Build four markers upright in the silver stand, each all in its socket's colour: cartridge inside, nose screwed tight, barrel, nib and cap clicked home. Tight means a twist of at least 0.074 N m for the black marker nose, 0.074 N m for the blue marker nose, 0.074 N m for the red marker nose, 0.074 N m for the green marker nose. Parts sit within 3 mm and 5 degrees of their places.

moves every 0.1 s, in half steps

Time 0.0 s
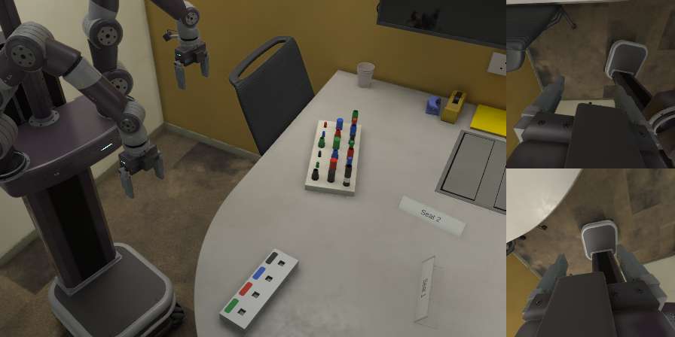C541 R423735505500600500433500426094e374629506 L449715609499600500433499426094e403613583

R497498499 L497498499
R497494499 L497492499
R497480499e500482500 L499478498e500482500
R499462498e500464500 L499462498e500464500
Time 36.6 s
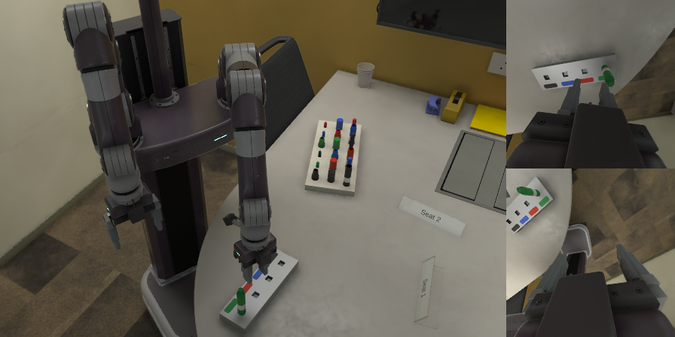C541 R431719444500600500416500446094e418606484 L502757445499600500418499442037e497648492

L591502567502484499500
L590504569502484499500
L587504572502484499500
L585504576501484497500
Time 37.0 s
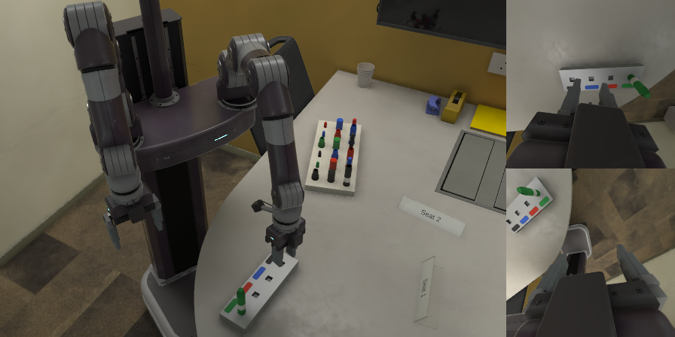C541 R431719444500600500416500446094e418606484 L521758459499600500426499433037e509644497

L582504580501484497500
L579504582500484500500
L576506584500484500500
L574506588502484499500
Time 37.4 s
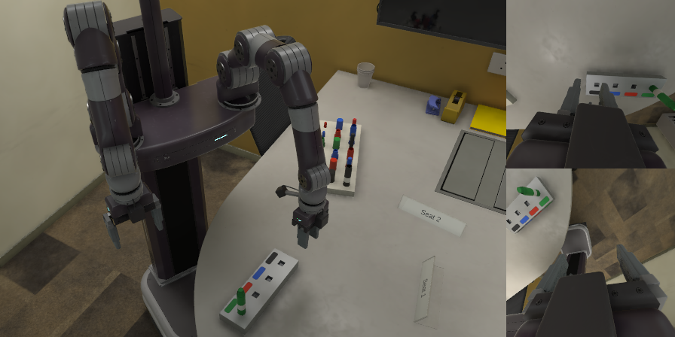C541 R431719445500600500416500446094e418606484 L537759476499600499434499425037e522641505

L570506590502484499500
L566504591502484499500
L562506596502484499500
L557506599501484497500
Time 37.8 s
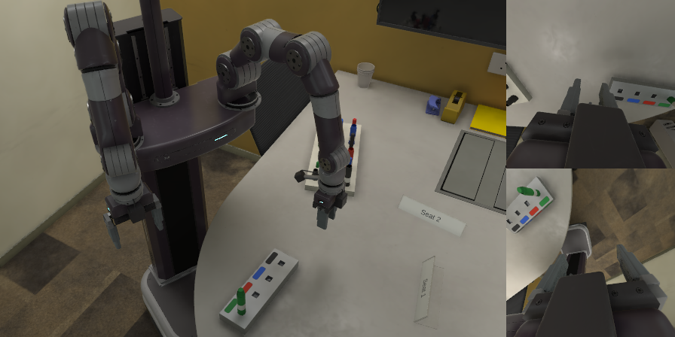C541 R431719445500600500416500446094e418606484 L551760494499600500443499418037e533639515

L552506602501482497500
L547506601502482499500
L543506604502484499500
L538506607502484499500
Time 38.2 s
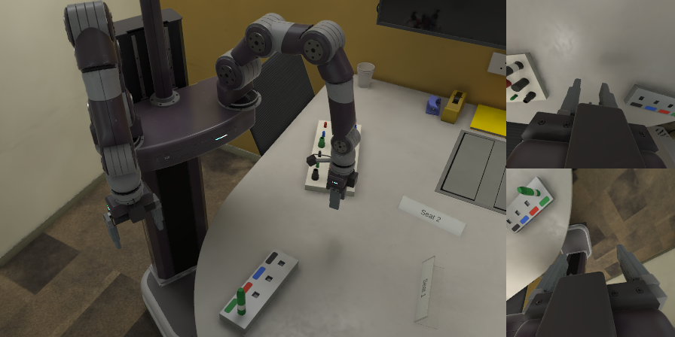C541 R431719445500600500416500446094e418606484 L561762516499600499453499412037e543639529

L533506610502484499500
L527506612502484499500
L523506613502484499500
L517504611502484499500
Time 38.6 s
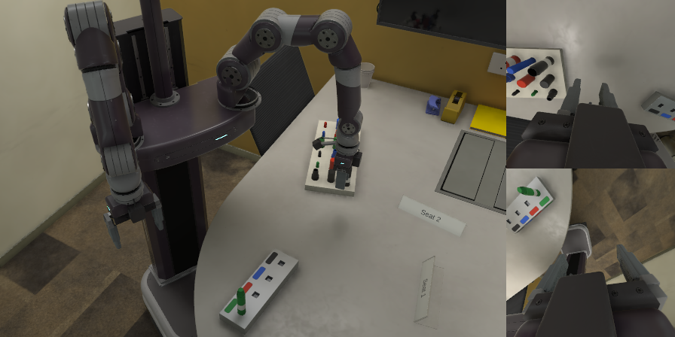C541 R431719445500600500416500446094e418607484 L568763538499600499464499407037e550639545

L513506612502484499500
L507506614502484499500
L502506614502482499500
L498504615503482501500
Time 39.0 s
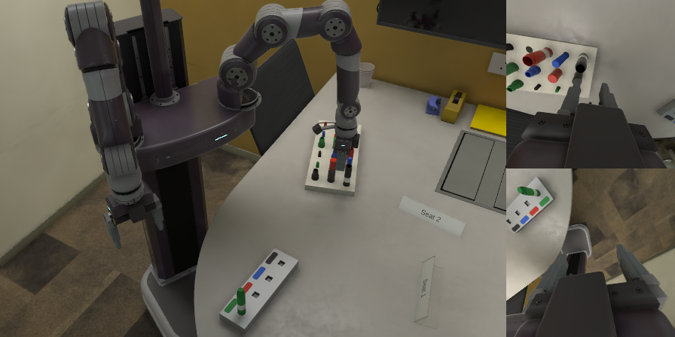C541 R431719445500600500416500446094e418607484 L570765561500600499476499403037e553640562

L495506614503484501500
L489506613502484499500
L488504614502484499500
L484504612502484499500
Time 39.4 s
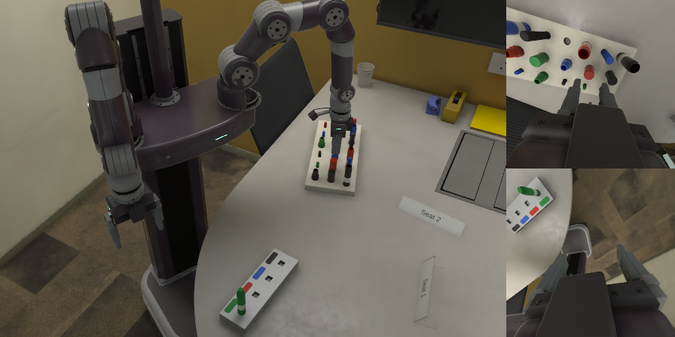C541 R431719445500600500416500446094e418607484 L568766585500600499487499401037e552641581

L479506613503484501500
L476512610503484501500
L477518605502484499500
L478530585500484500500
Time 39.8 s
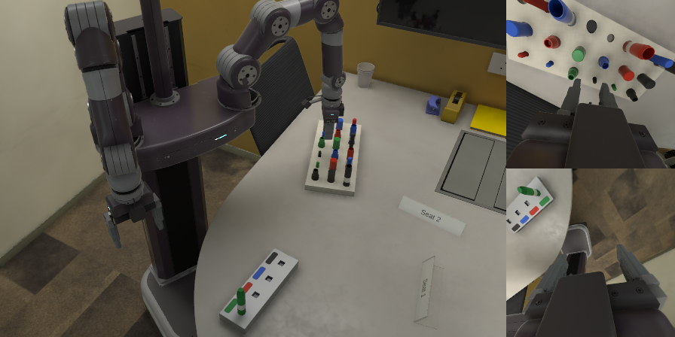C541 R431719445500600500416500446094e418607484 L564769607500600499499499400037e547645598

L484538562503484501500
L490534536503486501500
Re500502500 L496526515502490499500e515520522
L499512503502494499500
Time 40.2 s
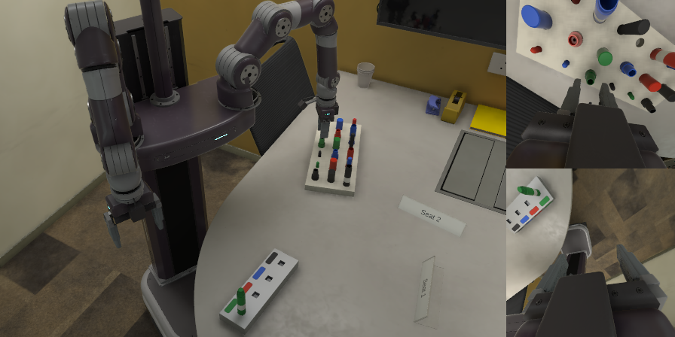C541 R431719445500600500416500446094e418607484 L562776616500600499509499400037e547651606

hold
hold
L497498499
hold
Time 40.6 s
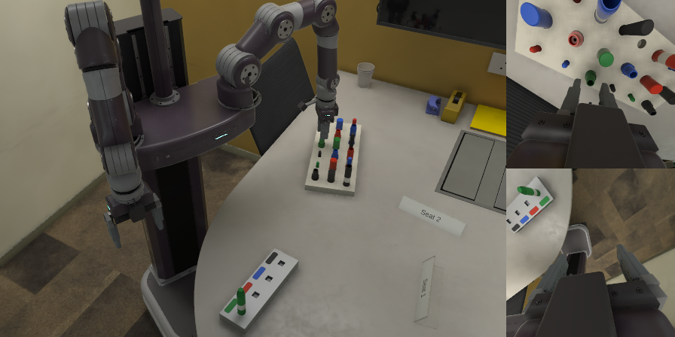C541 R431719445500600500416500446094e418607484 L562776616500600500510500400037e548652606

hold
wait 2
L498498497
L497498495
hold
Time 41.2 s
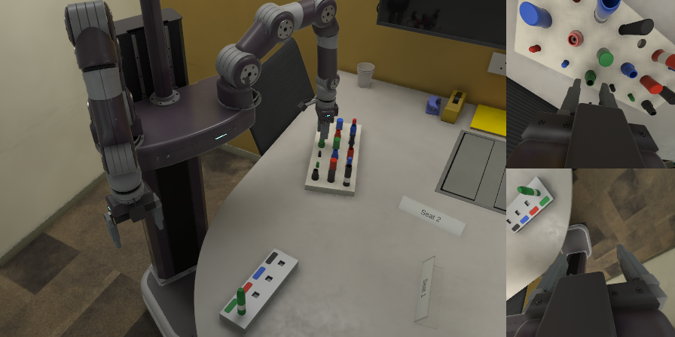C541 R431719445500600500416500446094e418607484 L562777615500600500510500400037e548652606

hold
hold
L497508499
L497518499
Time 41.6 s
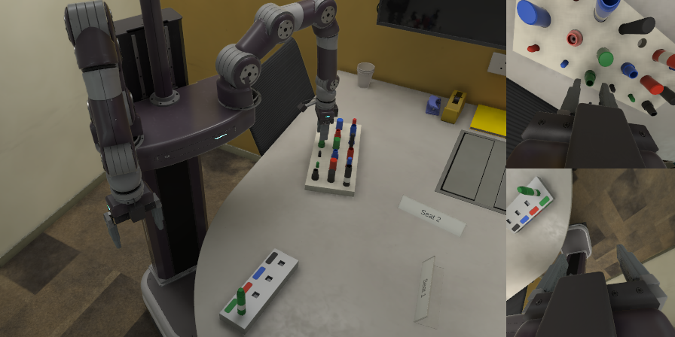C541 R431719445500600500416500446094e418607484 L561778615500600500510500400037e548652606

L497528499
L498532501
L497530499
L499520498
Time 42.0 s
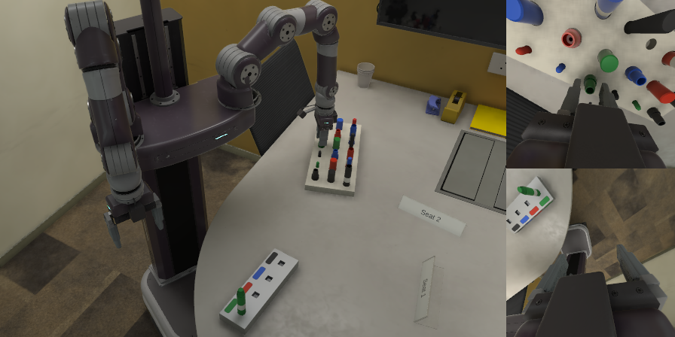C541 R431719445500600500416500446094e418607484 L561784615500600500510500400037e549659607

L499508498
hold
hold
L498498501500500500463
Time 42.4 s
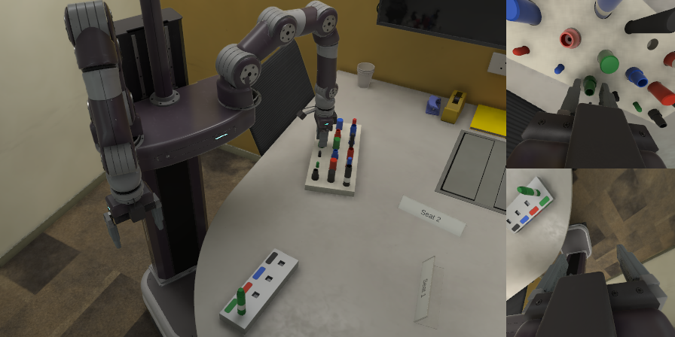C541 R431719445500600500416500446094e418607484 L561785615500600500510500400037e550660607

hold
L499498498
hold
hold
hold
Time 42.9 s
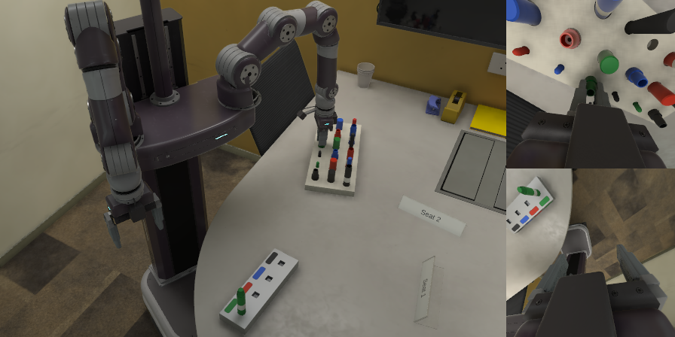C541 R431719445500600500416500446094e418607484 L561785615500600500510500400018e550660607

L497488499500498500500
L499474498500494500500
L499452496500488500500
L503434486500486500500
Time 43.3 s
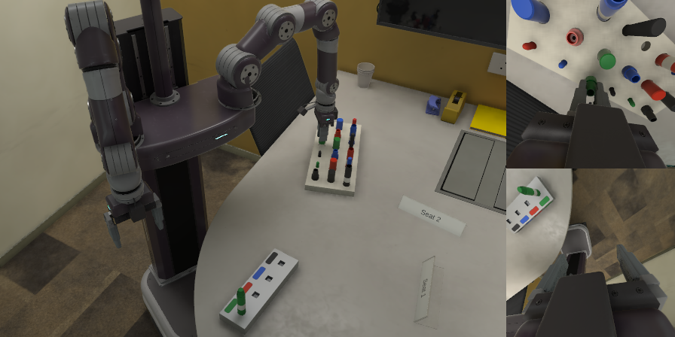C541 R431719445500600500416500446094e418607484 L562778615500600500516500401018e549655606

L508422466500484500500
L516420441500484500500
L520438414498484501500
L520464397498484501500
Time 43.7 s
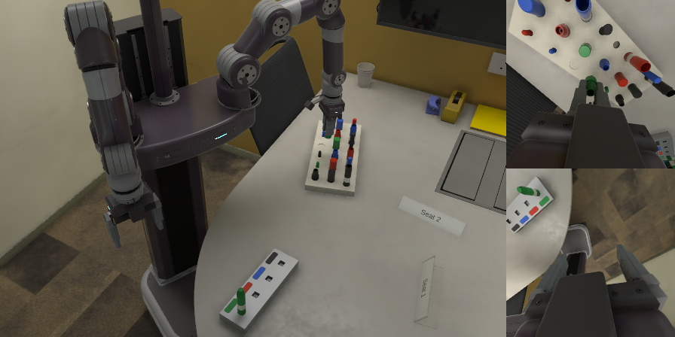C541 R431719445500600500416500446094e418607484 L565764601500600501527501404018e549641595

L521482387498484501500
L518490384497484499500
L513492383499484498500
L511492384499484498500
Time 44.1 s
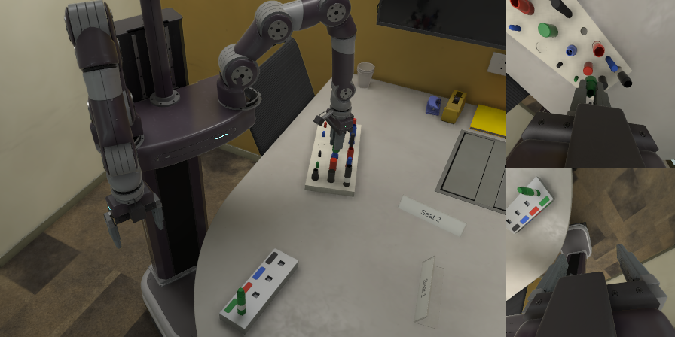C541 R432719445499600500416500446094e418607484 L568762578500600501538501408018e553637577

L508492383497484499500
L501492384498484501500
L496492382498484501500
L493492382497484499500
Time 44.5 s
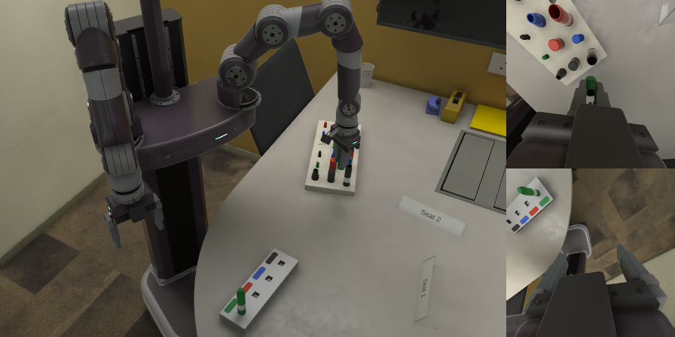C541 R431719445499600500416500446094e418607484 L569761554499600501549501413018e553636558

L488492382497484499500
L484492383497482499500
L478492385497482499500
L472492386498484501500
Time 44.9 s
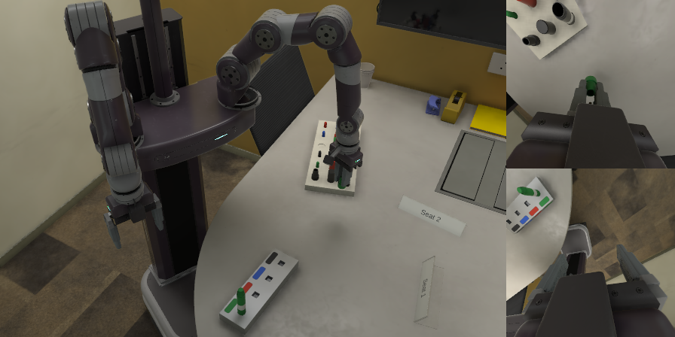C541 R431719445499600500416500446094e418607484 L566759530500600501560501420018e548635540

L466492388498484501500
L462492390497484499500
L456492392497484499500
L452490393498484501500
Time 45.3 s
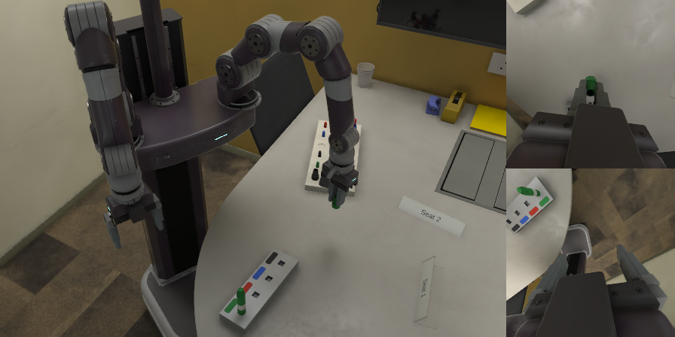C541 R431719445500600500416500446094e418607485 L558758507500600501569500427018e540635524

L445490397498484501500
L442492399498484501500
L437494403498484501500
L434492405498484501500
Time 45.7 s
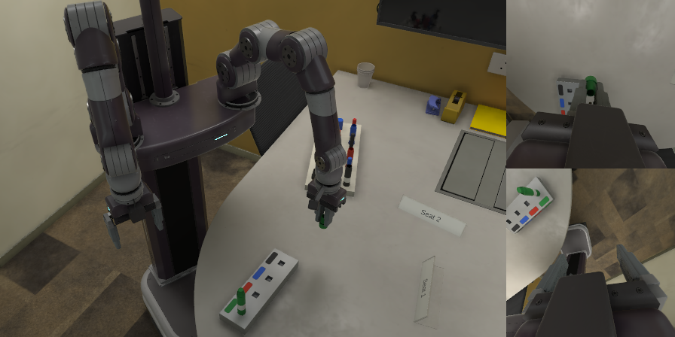C541 R431719445500600500416500446094e418607485 L546756486500600501577500436018e529636512

L427492407498484501500
L425492410498484501500
L420492414498484501500
L418492418498482501500
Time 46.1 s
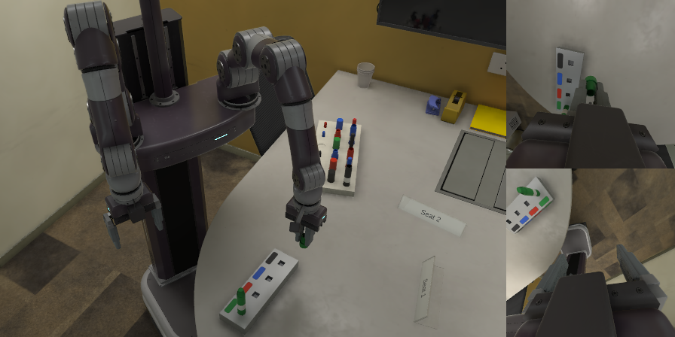C541 R431719445500600500416500446094e418607485 L530754468500600501584500446018e517638503

L416492422498482501500
L413492424498484501500
L410494428498484501500
L407494430498484501500
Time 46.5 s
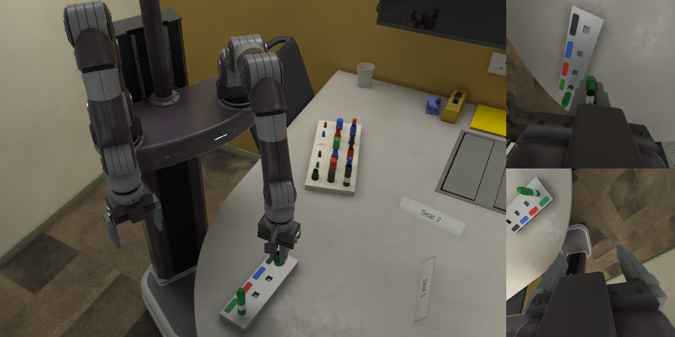C541 R431719444500600500416500446094e418607485 L512753452501600501590500456018e504642496

L405494434498484501500
L407496437498484501500
L417502448498484501500
L432508459498484501500
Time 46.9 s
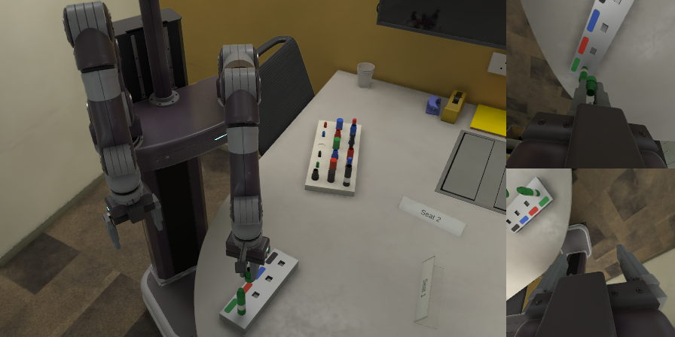C541 R431719444500600500416500446094e418607485 L494753440501600501594500467018e493648491

L454512475498486501500
L475514488498490501500
L491510497
hold
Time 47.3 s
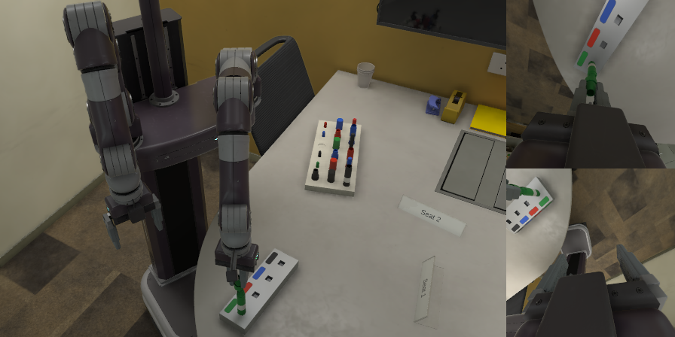C541 R431719444500600500416500446094e418607485 L489755437500600501596500473018e489652489

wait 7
L502498503
hold
L501498504
L501498504
hold
hold
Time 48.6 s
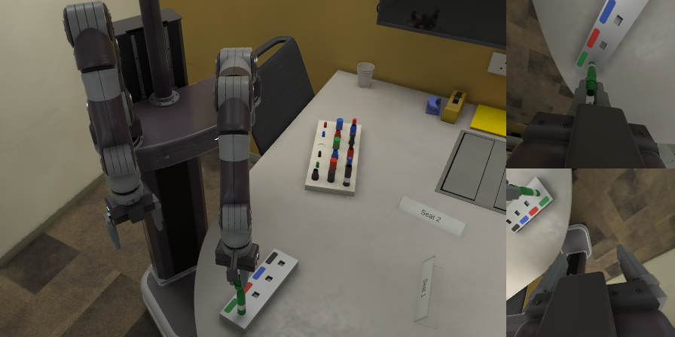C541 R431719444500600500416500446094e418607485 L489755437500600501596500473018e489652489

L503500501
L504504499
L504508502
L501510502
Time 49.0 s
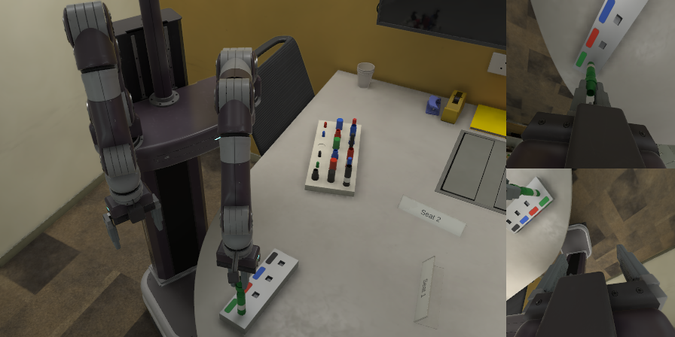C541 R431719444500600500416500446094e418607485 L490757437500600501596500473018e489653489

L501514502
L499514503
L501512504
L501510504
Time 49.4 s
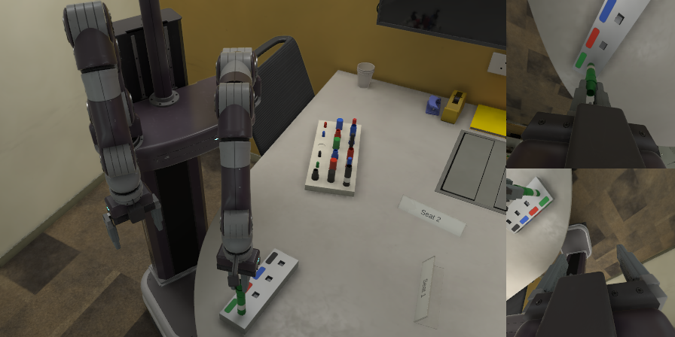C541 R431719444500600500416500446094e418607485 L490760437500600501596500473018e489656488

L501508502
L501506502
L499504503
L499504503
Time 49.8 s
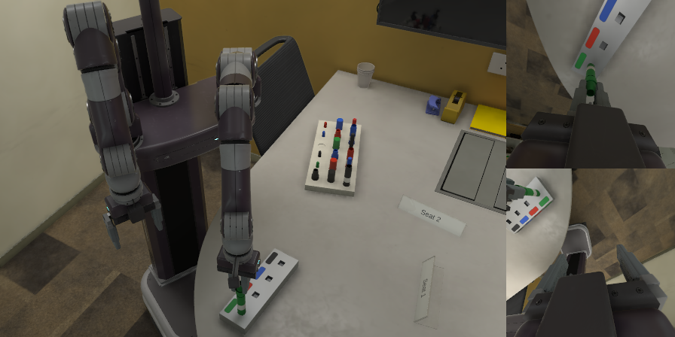C541 R431719444500600500416500446094e418607485 L490761437500600500596500473018e489657488

hold
L501504504
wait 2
L501504504500524500500
L501504504500568500500
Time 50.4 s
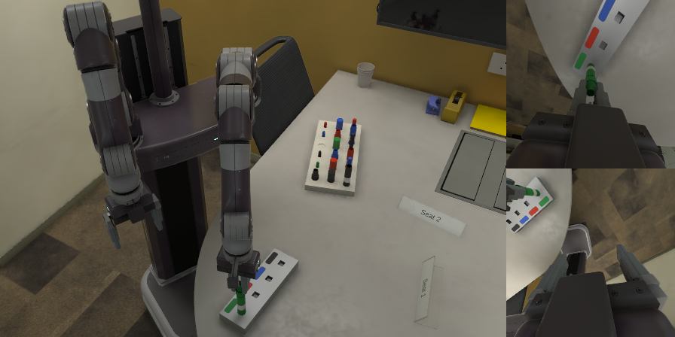C541 R431719444500600500416500446094e418607484 L490761437500600500594500467018e489657488

L501504504500602500500
L502504503500614500500
L502504503502614499500
L501504502502614499500
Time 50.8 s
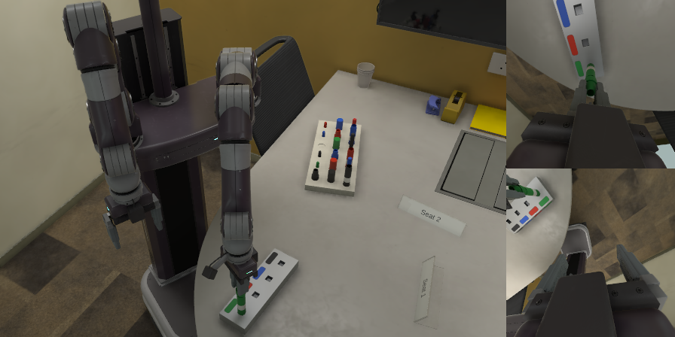C541 R431719445500600500416500446094e418607484 L490762437500600500545500411018e489657488

L501504502500614500500
L502504503500614500500
L502504503499614498500
L502504503499614498500
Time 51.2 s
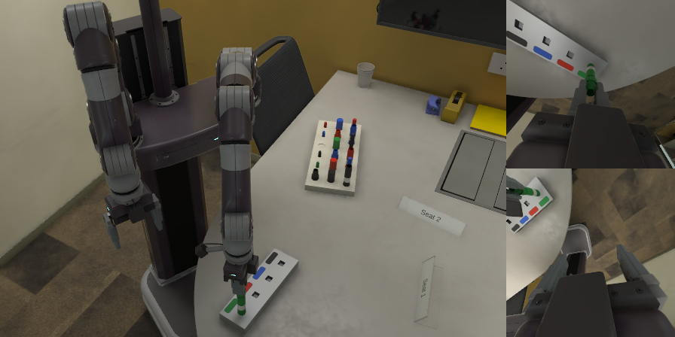C541 R431719444500600500416500446094e418607484 L490762437500600501465501406018e489658488

L501502502499616498500
L501502502499616498500
L503504501499614498500
L503504501498614501500
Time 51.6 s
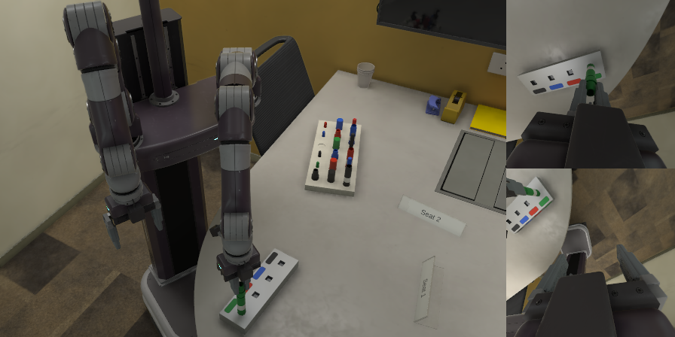C541 R431719444500600500416500446094e418607484 L490762437500600501407501463018e489658488

L501502502498614501500
L500502500497614499500
L500502500497616499500
L500502500497616499500
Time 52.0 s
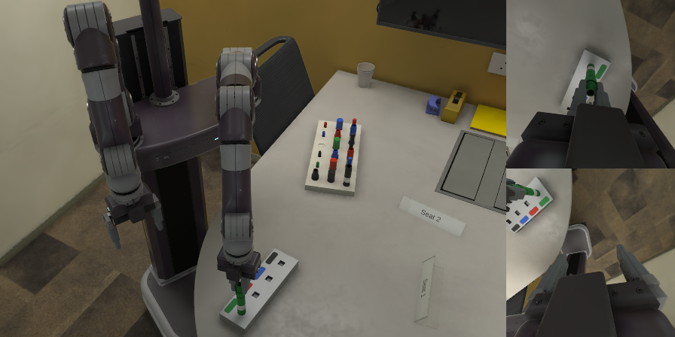C541 R431719444500600500416500446094e418607484 L490762437500600501410499543018e490658488

L500504500497598499500
L500502500497568499500
L500502500498548501500
L500502500498540501500
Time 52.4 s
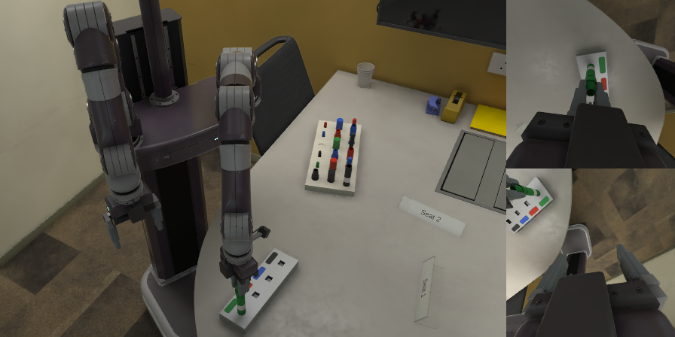C541 R431719445500600500416500446094e418607484 L490762437500600501446499584018e489658488

L500502500498538501500
L498504501497538499500
L498504501497554499500
L498502501498584501500
